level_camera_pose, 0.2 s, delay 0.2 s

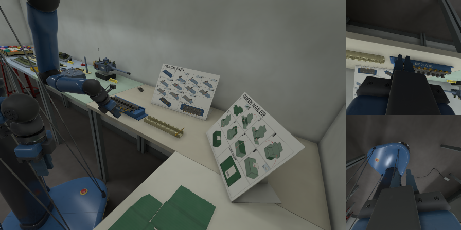R -374 459 390, 0 100 0, 10 0 -99, 18. L -264 481 806, 30 85 44, -83 1 56, 8. Base. Camera 547, 5 49 87, 100 -9 0
R406615348500600500510500401018 L434620451530585544417501556008 B500500500

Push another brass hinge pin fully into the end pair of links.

L427625456530585544417500556000
